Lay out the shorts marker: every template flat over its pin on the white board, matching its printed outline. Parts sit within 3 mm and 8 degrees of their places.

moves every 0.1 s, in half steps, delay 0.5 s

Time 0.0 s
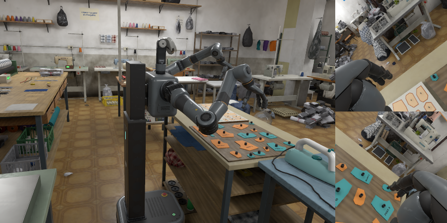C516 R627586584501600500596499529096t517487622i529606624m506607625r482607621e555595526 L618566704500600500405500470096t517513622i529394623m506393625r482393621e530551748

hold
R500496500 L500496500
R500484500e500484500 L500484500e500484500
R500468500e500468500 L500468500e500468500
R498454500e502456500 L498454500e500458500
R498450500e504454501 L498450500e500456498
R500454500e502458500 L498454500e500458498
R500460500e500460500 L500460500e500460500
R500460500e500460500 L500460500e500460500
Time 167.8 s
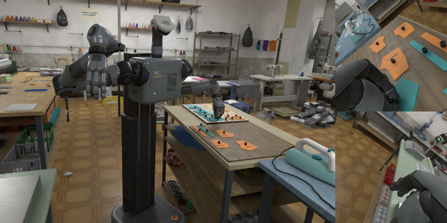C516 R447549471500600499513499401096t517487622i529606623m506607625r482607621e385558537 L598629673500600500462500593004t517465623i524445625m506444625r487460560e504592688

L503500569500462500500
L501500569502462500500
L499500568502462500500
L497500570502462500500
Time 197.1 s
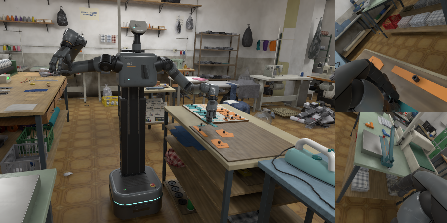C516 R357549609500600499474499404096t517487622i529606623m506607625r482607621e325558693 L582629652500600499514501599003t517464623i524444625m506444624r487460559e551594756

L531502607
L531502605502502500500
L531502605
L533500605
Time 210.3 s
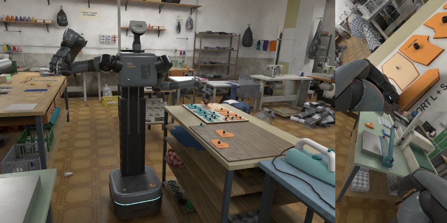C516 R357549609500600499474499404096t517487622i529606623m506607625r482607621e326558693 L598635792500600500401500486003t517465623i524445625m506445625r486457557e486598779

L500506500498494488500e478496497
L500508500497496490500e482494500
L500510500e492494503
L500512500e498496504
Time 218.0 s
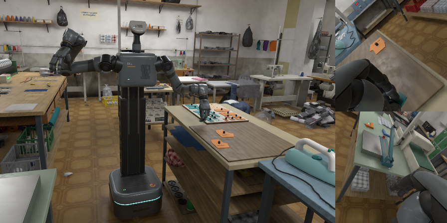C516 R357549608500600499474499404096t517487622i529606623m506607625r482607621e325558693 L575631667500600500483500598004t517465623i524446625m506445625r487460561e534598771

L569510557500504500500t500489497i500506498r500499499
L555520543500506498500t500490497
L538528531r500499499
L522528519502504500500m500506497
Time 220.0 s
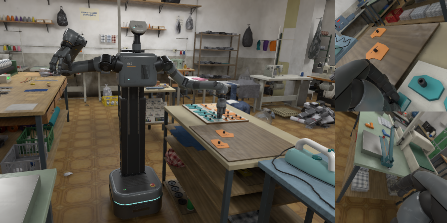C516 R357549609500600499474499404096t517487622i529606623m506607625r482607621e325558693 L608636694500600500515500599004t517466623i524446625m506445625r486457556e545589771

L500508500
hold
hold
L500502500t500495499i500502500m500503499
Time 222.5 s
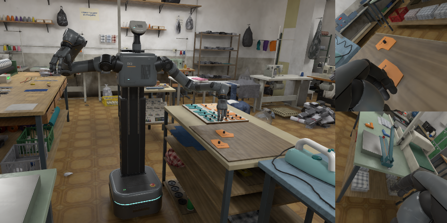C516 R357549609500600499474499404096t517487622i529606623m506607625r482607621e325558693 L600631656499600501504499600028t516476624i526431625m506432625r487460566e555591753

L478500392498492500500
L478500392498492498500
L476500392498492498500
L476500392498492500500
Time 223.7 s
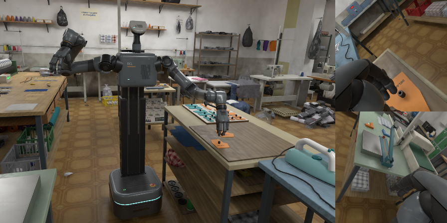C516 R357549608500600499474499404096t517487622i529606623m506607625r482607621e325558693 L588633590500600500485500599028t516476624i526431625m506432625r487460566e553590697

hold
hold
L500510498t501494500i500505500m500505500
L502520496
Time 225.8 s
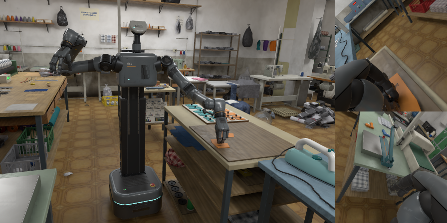C516 R357549608500600499474499404096t517487622i529606623m506607625r482607621e325558693 L587640586500600500482500598004t517463623i524442625m506444625r487460563e550590692

L519486601500476500500t501491497i500505498m500504498
L520494609500476500500t501490497i500506498m500505498r500499498
L520498609502478500500
L520500609502478500500r500499499
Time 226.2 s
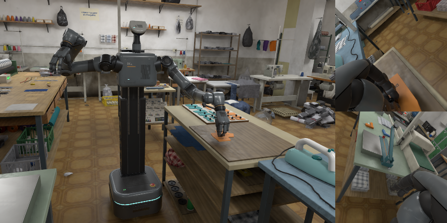C516 R357549608500600500474500404096t517487622i529606623m506607625r482607621e325558693 L588631593500600500473500596004t517463624i524443625m506444624r487459560e553592700

L520502609502476502500
L522502610502476502500r500499499e477516586
L522500610502478500500
L520502611500478500500
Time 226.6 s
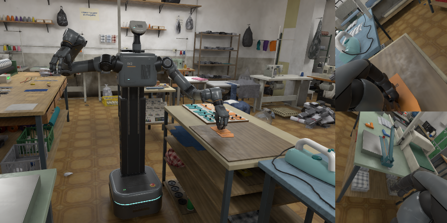C516 R357549609500600499474499404096t517487622i529606623m506607625r482607621e325558693 L592628616501600499457501590003t517463624i524443625m506444624r487459558e554598721

L520502611500476500500
L520502609502476500500
L520502609502478500500
L520502609502478500500
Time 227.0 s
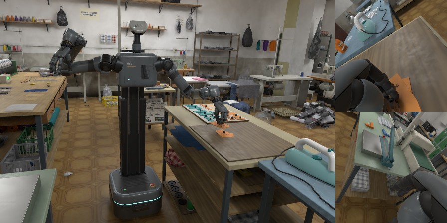C516 R357549609500600499474499404096t517487622i529606623m506607625r482607621e325558693 L597628639500600500442500581003t517463624i524443625m506444624r486458557e549601740

L520500609502476500500
L520500609502476500500
L520500608500478500500
L520502608500478500500
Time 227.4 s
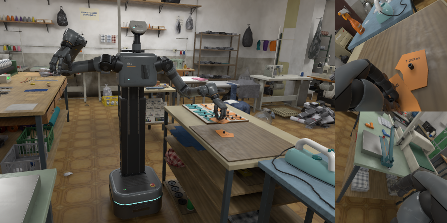C516 R357549609500600499474499404096t517487622i529606623m506607625r482607621e325558693 L601628663500600499429501570003t517463624i524443625m506444624r486458557e541601757

L520502609502478500500
L520500608502478500500
L520500608500476500500
L520500609500476500500
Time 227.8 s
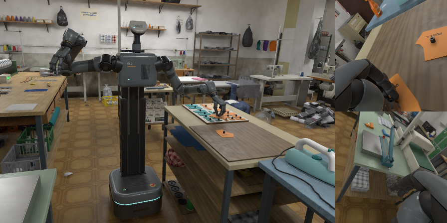C516 R357549609500600499474499404096t517487622i529606623m506607625r482607621e325558693 L605628687500600499418501557003t517463624i524443625m506444624r486458557e531600771

L518500609502478500500
L518500609502478500500
L520502609500476500500
L520500608500476500500e475482521
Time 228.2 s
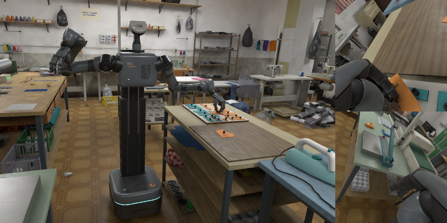C516 R357549609500600499474499404096t517487622i529606623m506607625r482607621e325558693 L609629710500600499409501542003t517463624i524443625m506444624r486458557e520597779

L520500608502478500500
L518500607502478500500
L518502609500476500500
L520500609500476500500
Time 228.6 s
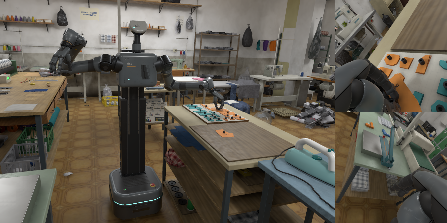C516 R357549609500600499474499404096t517487622i529606623m506607625r482607621e325558693 L613629734500600499404500526003t517463624i524443625m506444624r486458557e512595785

L520500608500478500500
L517500599502478500500
L515502587502476500500
L514514566502476498500
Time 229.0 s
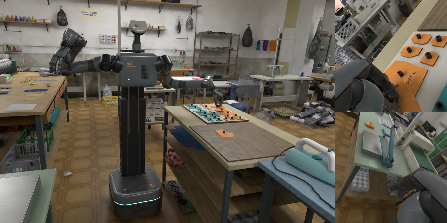C516 R357549609500600499474499404096t517487622i529606623m506607625r482607621e325558693 L618629757500600500400500509003t517463624i524443625m506444624r486458557e508591788

L510526548500478498500
L504528529500484500500
L502522514502492500500
L501512506502496500500
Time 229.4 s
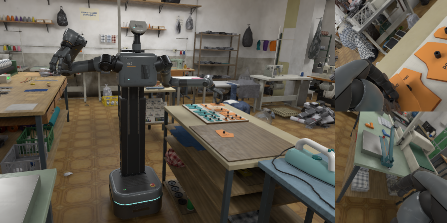C516 R357549609500600499474499404096t517487622i529606623m506607625r482607621e325558693 L621629779499600500400499492003t517463624i524443625m506444624r486458557e508589790

L500504502
hold
hold
L498502500498502498500
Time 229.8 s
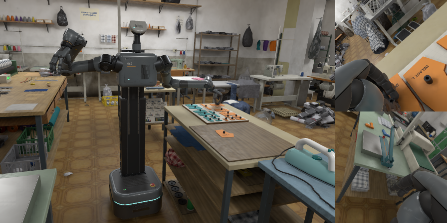C516 R357549609500600499474499404096t517487622i529606623m506607625r482607621e325558693 L623634786500600500402500480003t517463624i524443625m506444624r486458557e509591788

L498504500495502495500
L498506502495502495500
L498508500
L498512500
L500512500
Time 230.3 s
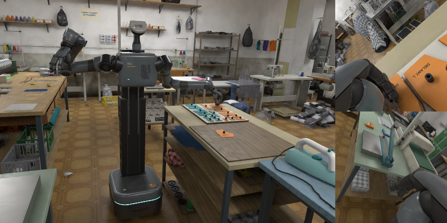C516 R357549609500600499474499404096t517487622i529606623m506607625r482607621e325558693 L623635786500600500402500480003t517463624i524443625m506444624r486458557e508592788

L500512500
L500512498
L500512500
L500510500
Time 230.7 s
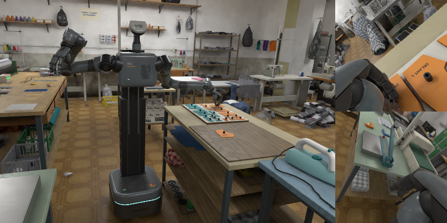C516 R357549609500600499474499404096t517487622i529606623m506607625r482607621e325558693 L622637787502600497402502481003t517463624i524443625m506444624r486458557e507593787

L498506500
hold
hold
L500504500t500493497i500505498m500503498
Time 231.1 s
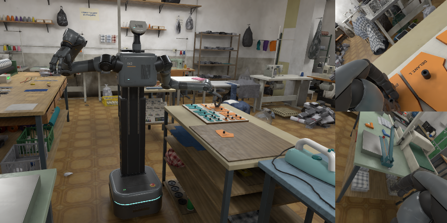C516 R357549609500600499474499404096t517487622i529606623m506607625r482607621e325558693 L623639786503600497402502481003t517463624i524443625m506444624r486458557e507593786

Lt500497499i500502499m500501499
Lt500501500i500499500m500499500
L500504500i500499500m500499500
Lt500502500i500498500m500498500
L500502500t500503500i500498500m500498500
L500494500t500507500i500495500m500494500r500500501
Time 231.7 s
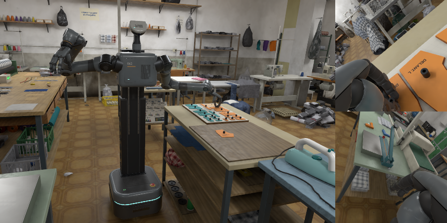C516 R357549609500600499474499404096t517487622i529606623m506607625r482607621e325558693 L623640786503600497402502481003t517463623i524443625m506444624r486458557e507594786

L500482498t500514500i501489499m500488500r500501505
L499466492t500511500i501489499m500488500r500503506
L497456479500496500500t500506500i501495500m500494500r500502507
L496462455500494500500m500499500r500501505
L493474431500492500500m500502500r500500504
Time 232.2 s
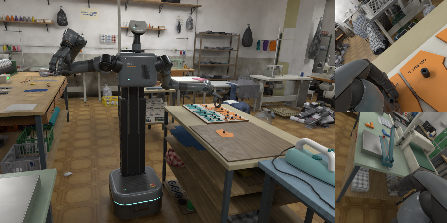C516 R357549609500600499474499404096t517487622i529606623m506607625r482607621e325558693 L622639786502600497402502481010t517466623i525439625m506440624r486458557e507594786

L490488408500490502500
L489496396502490502500i500501500e512526473
L488500388502492500500e516528470
L486500387500492500500e521530464
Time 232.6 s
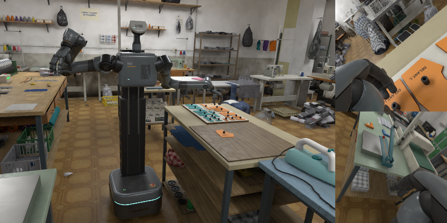C516 R357549609500600499474499404096t517487622i529606623m506607625r482607621e326558693 L622632782503600497402502479029t517476623i526430624m506430624r487460564e507593787

L486500389500492502500e525530459
L488500390500492502500e532528456
L488500390500490502500e534526452
L488500388500490502500
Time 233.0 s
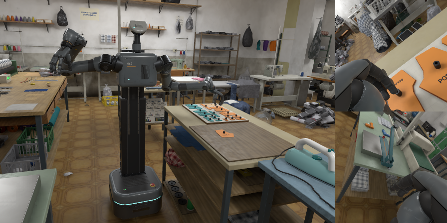C516 R357549609500600499474499404096t517487622i529606623m506607625r482607621e325558693 L619630760503600498404502472028t517476623i526431625m506432624r487460566e509599781

L488500388500492502500
L486500389500492502500
L486500389502492500500
L486500389502492500500e541516433
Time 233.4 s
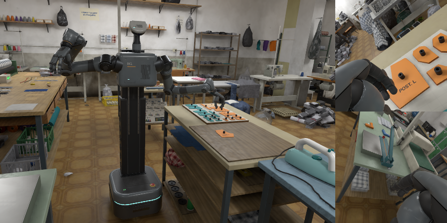C516 R357549609500600499474499404096t517487622i529606623m506607625r482607621e325558693 L616630736502600498406501465028t517476623i525431625m506432624r487460566e515605771

L488500390500492502500e539512428
L488500390500490502500e537508420
L486500387500490500500
L486500389500492500500
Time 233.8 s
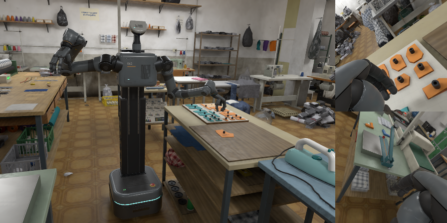C516 R357549609500600499474499404096t517487622i529606623m506607625r482607621e325558693 L614630712502600499409501459028t517476623i525431625m506432624r487460566e523610758

L486500389500492502500
L486500389500492502500
L486500389500492500500
L486500389500492500500e518480410
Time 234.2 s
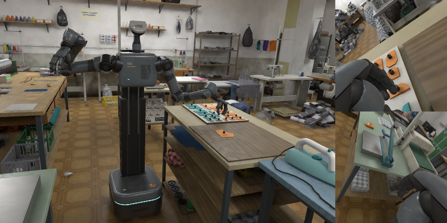C516 R357549609500600499474499404096t517487622i529606623m506607625r482607621e325558693 L611630688501600499412501452028t517476623i525431625m506432624r487460566e531612741

L486500389500490500500e516472407
L488500392500490500500
L487504397500492502500
L489510410500492502500
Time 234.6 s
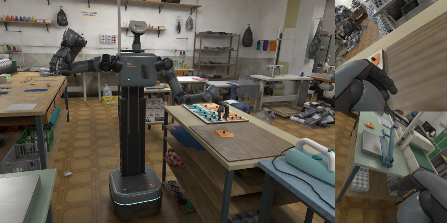C516 R357549609500600499474499404096t517487622i529606623m506607625r482607621e325558693 L608630664501600500415501447028t517476623i525431625m506432624r487460566e535611720

L491520430498492500500
L492530451498492500500
L496530471498494500500
L500522486
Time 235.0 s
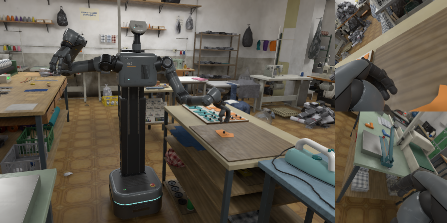C516 R357549609500600499474499404096t517487622i529606623m506607625r482607621e325558693 L605631641500600501419500441028t517476623i525431625m506432624r487460566e538604700

L499512494500498500500
hold
hold
hold
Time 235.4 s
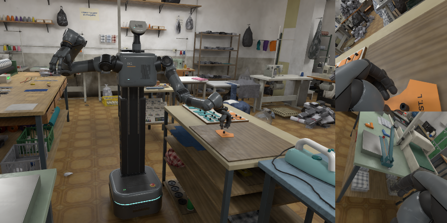C516 R357549608500600499474499404096t517487622i529606623m506607625r482607621e325558693 L604636629500600500423500436028t517476623i525431625m506432624r487460566e536598689

L502510502t500496500i500504500m500505500
L502518500
L502520500i500505500
L500514500t500497500i500505500m500505500
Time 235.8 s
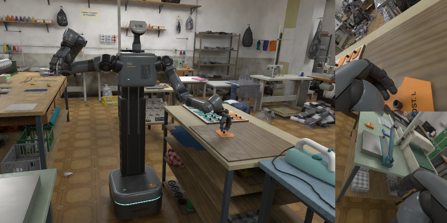C516 R357549609500600499474499404096t517487622i529606623m506607625r482607621e325558693 L604638628500600500424500435028t517476623i525431625m506432624r487460566e536598688

L500508500t500497500i500505500m500505500
L500502500t500497500i500505500m500505500
Lt500497500i500505500m500505500
Lt499496500i500505500m500505500
Li500505500m500505500
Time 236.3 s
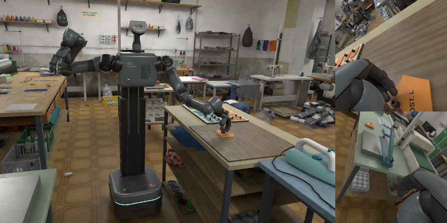C516 R357549609500600499474499404096t517487622i529606623m506607625r482607621e325558693 L604641629500600500424500435019t517472623i525436625m506436624r487460566e536598688

Lt500496500i499505500m500505500
Lt500499500i500501500m500501500
Lt501495499i500502499m500502499r500500499
L500490500t501490497i500503498m500503497r500500497
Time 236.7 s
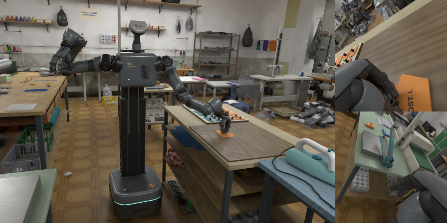C516 R357549609500600499474499404096t517487622i529606623m506607625r482607621e325558693 L604642629500600500424500435010t517468623i525442625m506442625r487460566e536598688

L500476502t501489497i500504498m500504497
L501462508500504500500t501489497i500506498m500506498r500500497
L502454518500508500500r500500497
L503456539500514500500t501492497m500505498r500500497
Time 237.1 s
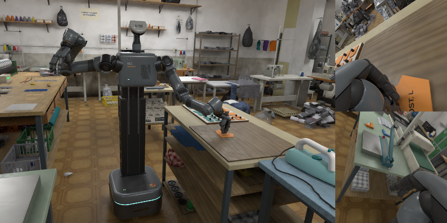C516 R357549609500600499474499404096t517487622i529606623m506607625r482607621e325558693 L604641629500600500424500435006t517468624i524445625m506445625r487460566e536598688

L504464561500520500500t500494498i500505498m500504498r500500497
L507478588500524500500t500493498r500500497e508542594
L508488606500524500500t501491497
L507496614500524500500t501490497i500505498m500504498r500499498
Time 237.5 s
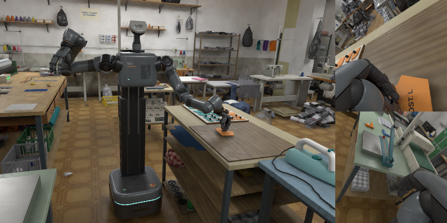C516 R357549608500600499474499404096t517487622i529606623m506607625r482607621e325558693 L604636630500600500422500437003t517465623i524445625m506446625r487460563e537599690

L507498614500524500500t501489497
L507498614500522500500r500499499
L507498614500522500500r500499499e481510615
L507500614500524500500r500499499e477502614
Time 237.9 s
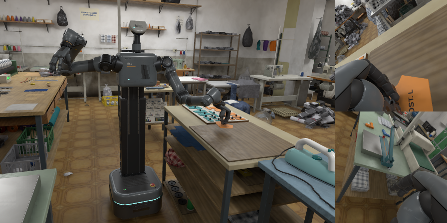C516 R357549608500600500474500404096t517487622i529606623m506607625r482607621e325558693 L605629644500600500414500449004t517466623i524445624m506447624r487460559e537607709

L507500614500524500500e470494609
L507500614500522500500e462488604
L507500614500522500500
L507500614500524500500
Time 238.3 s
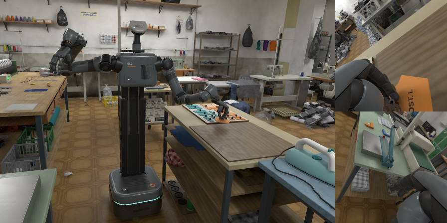C516 R357549608500600500474499404096t517487622i529606623m506607625r482607621e325558693 L606629669500600500406500465003t517465623i524445624m506446625r487459558e534612734

L508500612500524500500
L507500614502524500500
L507500614500522500500e450460578
L507500614500522500500e452454574
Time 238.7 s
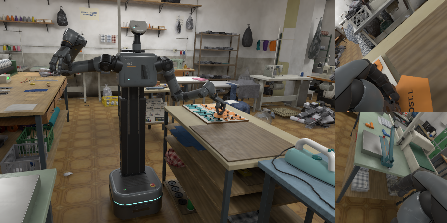C516 R357549609500600499474499404096t517487622i529606623m506607625r482607621e325558693 L608629694500600500402500483003t517465623i524445624m506446625r487458557e525610757

L505500614500524500500
L505500614500524500500
L507500614500524500500
L507500614500524500500e469462536
